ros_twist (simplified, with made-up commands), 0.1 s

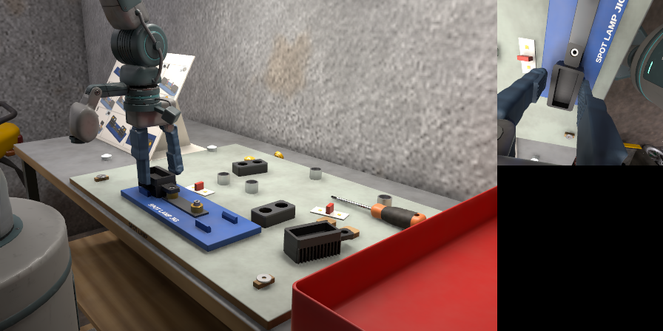R 380 87 67, 0 1 -100, -100 6 0, 54. Base. Camera -63 -675 362, 65 70 -30, 73 -68 0

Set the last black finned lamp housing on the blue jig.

twist: {linear: {x: 0.004, y: -0.022, z: 0.134}, angular: {x: 0.00, y: 0.00, z: -0.09}}
gripper: {position: 0.054}
cmd_vel: {linear: {x: 0.000, y: 0.000}, angular: {z: 0.00}}
